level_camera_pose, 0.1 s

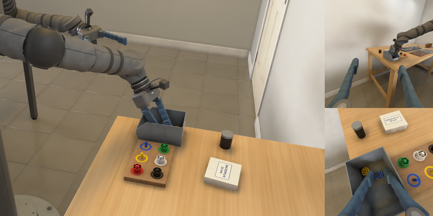R 65 667 944, 52 82 -24, -42 0 -91, 29. L -165 536 1333, 74 7 -67, -68 12 -73, 124. Camera 690, 4 52 85, 100 -8 0
R516667486552582476458500409029 L459634583574507433432512427124

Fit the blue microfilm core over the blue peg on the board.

R516667486552582476458500409014
